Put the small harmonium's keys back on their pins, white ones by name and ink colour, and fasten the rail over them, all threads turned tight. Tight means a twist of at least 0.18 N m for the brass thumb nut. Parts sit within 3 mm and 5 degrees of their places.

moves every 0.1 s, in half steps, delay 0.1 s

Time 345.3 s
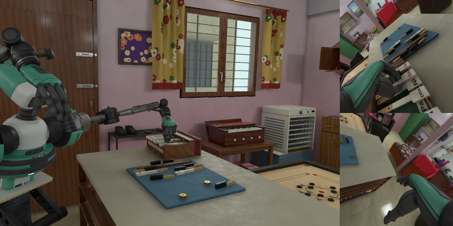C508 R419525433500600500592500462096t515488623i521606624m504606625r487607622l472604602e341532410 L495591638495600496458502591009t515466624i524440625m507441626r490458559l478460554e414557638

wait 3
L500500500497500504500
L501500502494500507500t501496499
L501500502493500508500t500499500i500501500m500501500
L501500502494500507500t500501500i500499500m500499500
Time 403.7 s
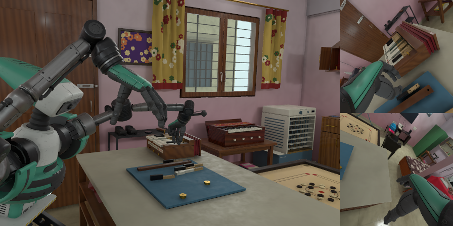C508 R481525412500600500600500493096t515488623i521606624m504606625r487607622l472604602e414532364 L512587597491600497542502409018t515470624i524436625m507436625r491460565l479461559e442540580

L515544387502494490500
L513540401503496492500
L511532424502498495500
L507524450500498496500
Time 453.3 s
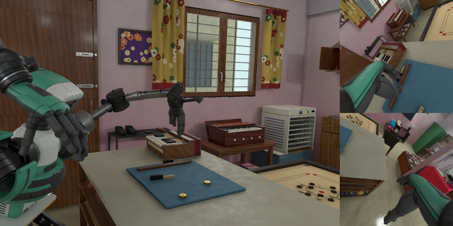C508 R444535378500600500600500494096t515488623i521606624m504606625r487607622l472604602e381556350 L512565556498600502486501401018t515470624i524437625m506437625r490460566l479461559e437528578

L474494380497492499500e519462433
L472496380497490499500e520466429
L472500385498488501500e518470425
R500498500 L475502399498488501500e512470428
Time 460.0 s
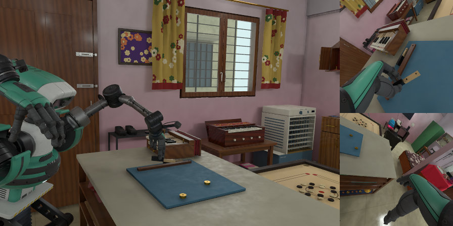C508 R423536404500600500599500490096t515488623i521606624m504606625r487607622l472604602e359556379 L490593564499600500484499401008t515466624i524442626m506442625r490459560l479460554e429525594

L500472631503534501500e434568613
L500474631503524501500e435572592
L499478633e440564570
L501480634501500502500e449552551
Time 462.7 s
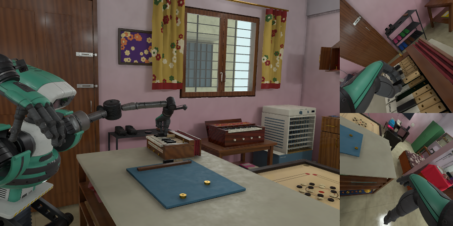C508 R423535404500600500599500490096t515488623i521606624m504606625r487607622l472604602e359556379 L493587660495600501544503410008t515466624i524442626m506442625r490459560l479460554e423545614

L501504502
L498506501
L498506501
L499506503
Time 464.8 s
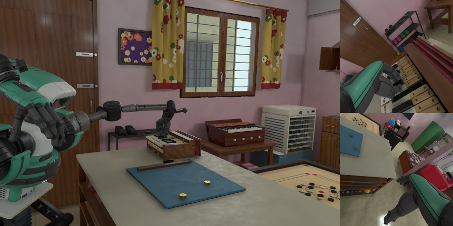C508 R423535404500600500599500490096t515488623i521606624m504606625r487607622l472604602e359556379 L492591661496600503542504410009t515466625i524442626m506442626r491458559l478460554e422547616

Lt500502500i500498500m500498500
L497498499t500502500i500497500m500497500
L499494498t500503500i500496500m500496500r500500501
L502480495500504500500t500501500i500496500r500500503l500500502
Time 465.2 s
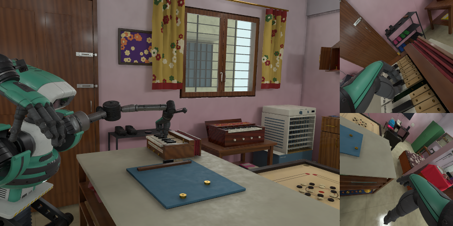C508 R423535404500600500599500490096t515488623i521606624m504606625r487607622l472604602e359556379 L492591661496600504542505410015t515469625i524439626m506439626r491459559l478460554e421547616

L502464486500508500500r500500504
L505458458500520500500i500499500
L509462430499532498500r499500502l500500502
L513474405499536498500r499500503l501501503e470486516
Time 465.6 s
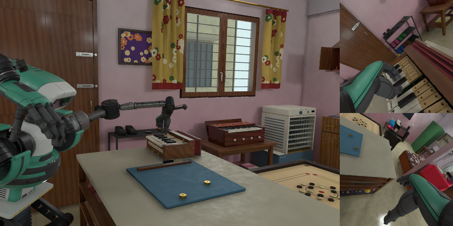C508 R423535404500600500599500490096t515488623i521606624m504606625r487607622l472604602e359556379 L493584655497600504533505406018t515470625i524436626m506436626r491460563l478460556e419545617

L514486389497534499500r500500502l500500502e486486507
L517500381496526500500r500500502l500500501e500488496
L518508379l500501501
L518518379497498499500
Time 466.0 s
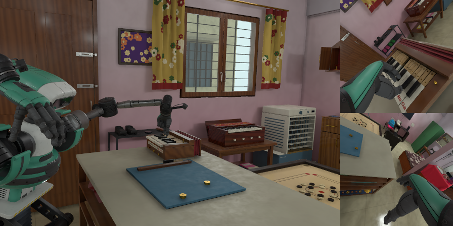C508 R423535404500600500599500490096t515488623i521606624m504606625r487607622l472604602e359556379 L497582628499600503512503401018t515470625i524436626m506436626r490460566l478460559e417542618

L519526381497486499500
L517538386495474498500e555494448
L517546395495466498500
L513548414497464499500
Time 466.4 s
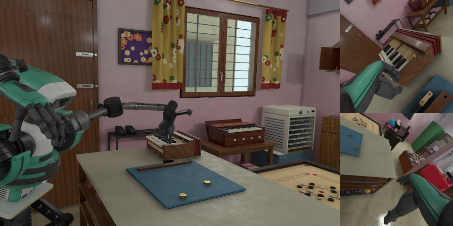C508 R423535404500600500599500490096t515488623i521606624m504606625r487607622l472604602e359556379 L500588607500600501525501403018t515470625i524436626m506436626r490460566l478461560e425541611

L509550434498468501500
L505542458497478499500
L504532476497486499500
L502516490
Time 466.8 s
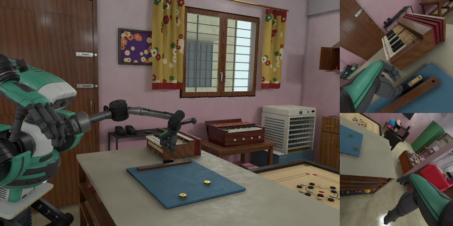C508 R423535404500600500599500490096t515488623i521606624m504606625r487607622l472604602e359556379 L502598594500600501543500410018t515470625i524436626m506436626r490460566l478461560e434544601

hold
hold
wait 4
L499514498500498500500
L499530498
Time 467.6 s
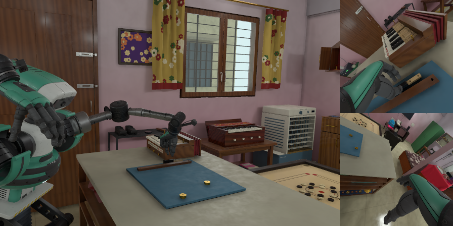C508 R423535404500600500599500490096t515488623i521606624m504606625r487607622l472604602e359556379 L502599594500600500545500411018t515470625i524436626m506436626r490460566l478461560e435545601

L500536500
L498530501t500497500i500504500m500504500
L498518501t500494500i500507500m500506500
Li499507500m500506500
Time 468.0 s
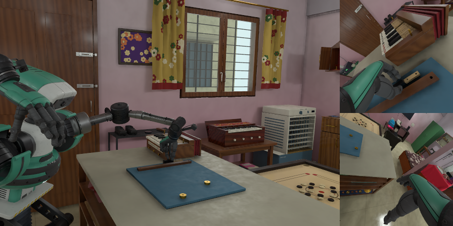C508 R423535404500600500599500490096t515488623i521606624m504606625r487607622l472604602e359556379 L502606593500600500546500411016t515469625i524437626m506437626r490460566l478461560e435548601

L500500500t500495500i499507500m500506500
Lt500497499i499503499m500502499
Lt501492497i499504498m500503498r500500498l501499498
L500498500r500500497
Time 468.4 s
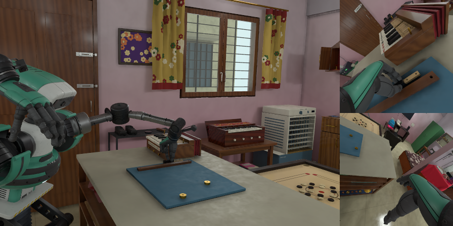C508 R423535404500600500599500490096t515488623i521606624m504606625r487607622l472604602e359556379 L502606594500600500546500411009t515466625i524443626m507442626r490460566l478461560e436548601

L499478503r500500497l501500497
L497454508500504500500t501494498r500500497l500500498e493478503
L495432527500516500500e480466518
L492420548501528502500r500500497l500500498e464466532
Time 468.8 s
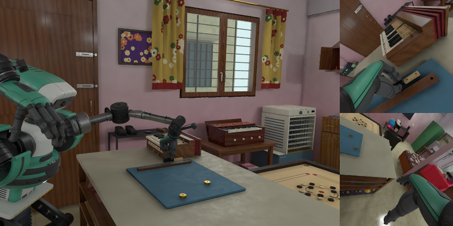C508 R424535404500600500599500490096t515488623i521606624m504606625r487607622l472604602e359556379 L502602594500600500545500411008t515466624i524442626m507442626r490460563l479461557e435546601

L489424580501538502500e449474551
L487436608501544502500e437484563
L485454624499536503500i500503499r500499499l500499499
L484468629499520503500
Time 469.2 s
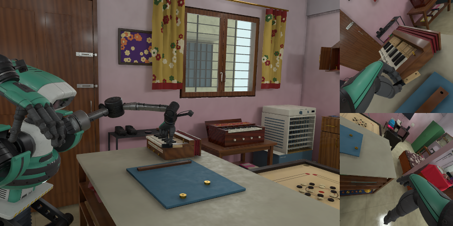C508 R423536404500600500599500490096t515488623i521606624m504606625r487607622l472604602e359556379 L500587610499600500521500402008t515466624i524442626m507442626r490460560l479460555e425541611

L483484632502500504500
L484492627502484504500
L487502612501470502500e509502496
L488510596501464502500e521502483
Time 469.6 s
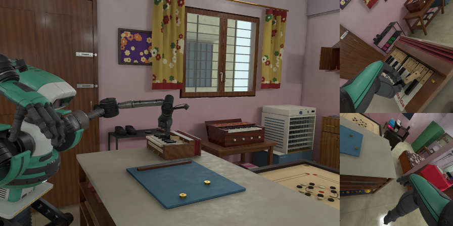C508 R423535404500600500599500490096t515488623i521606624m504606625r487607622l472604602e359556379 L497582637496600499517500401008t515466624i524442626m507442626r490459560l478459554e418543618

L491510570502466499500e528504480
L494512545502474499500e526506481
Re500498500 L499506521502484499500
L501502506
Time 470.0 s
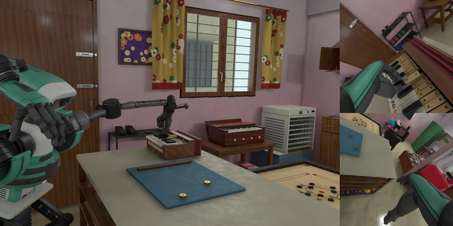C508 R423535404500600500599500490096t515488623i521606624m504606625r487607622l472604602e359556379 L494584653496600498539500408008t515466624i524442626m507442626r490459560l478459554e422543614

hold
hold
L500500500
hold
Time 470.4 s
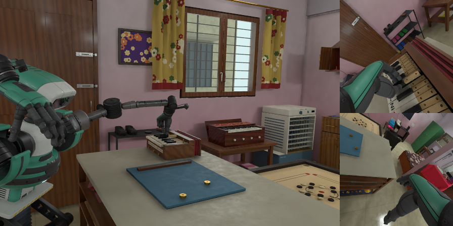C508 R423535404500600500599500490096t515488623i521606624m504606625r487607622l472604602e359556379 L494585654496600499541501409008t515466624i524442626m507442626r490459560l478459554e423543613

hold
hold
L503502501501500502500
L506506504502500504500
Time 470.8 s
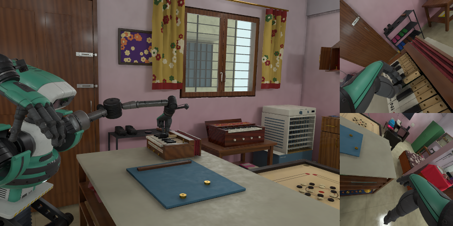C508 R423535404500600500599500490096t515488623i521606624m504606625r487607622l472604602e359556379 L494585654496600499541501409008t515466624i524442626m507442626r490459560l478459554e423543613

L508508503504498503500
L505508502
L503506501
L499504503
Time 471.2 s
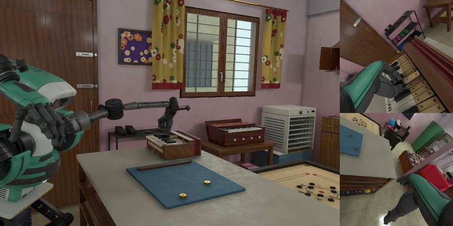C508 R423535404500600500599500490096t515488623i521606624m504606625r487607622l472604602e359556379 L496586654494600501542503409008t515466624i524442626m507442626r490459560l478459554e426544611

L499504503
L498506501
L498504501
L498504501
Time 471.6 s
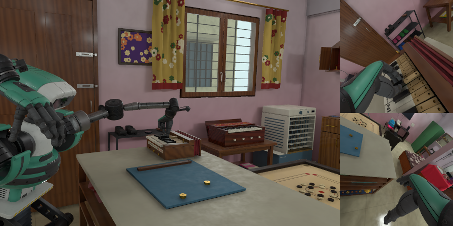C508 R423535404500600500599500490096t515488623i521606624m504606625r487607622l472604602e359556379 L496588655494600501542503409008t515466624i524442626m507442626r490459560l478459554e426544612

L500504500
L502506499
L502504499
L500504500
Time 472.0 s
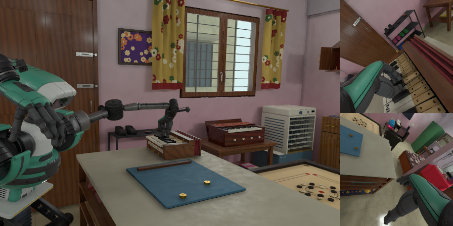C508 R423535404500600500599500490096t515488623i521606624m504606625r487607622l472604602e359556379 L496589655494600501542503409008t515466624i524442626m507442626r490459560l478459554e426545612

hold
hold
hold
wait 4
L497500499499500498500t500497499i500502499m500502499
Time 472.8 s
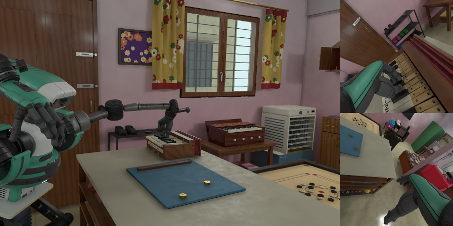C508 R423535404500600500599500490096t515488623i521606624m504606625r487607622l472604602e359556379 L496589655494600501542503409008t515466624i524442626m507442626r490459560l478459554e426545612

L497500499498500496500t501500500i500501500m500501500
L498498501t500501500i500499500m500499500
Lt500501500i500498500m500498500
Lt500502500i500497500m500497500
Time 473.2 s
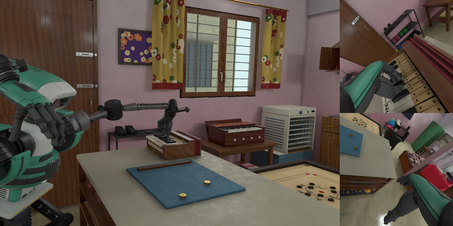C508 R423535404500600500599500490096t515488623i521606624m504606625r487607622l472604602e359556379 L495589655496600500542501409011t515468624i524442626m507441626r490459560l478459554e424545613

L499496498500502500500t500499500i499500500m500500499
L499482494500508500500t500505500i500494500m500494500r500500502l500500502
L498470486500520500500t500509500i500490500m500490500r500501503
L499472470502538499500t500507500r500502503l500500503
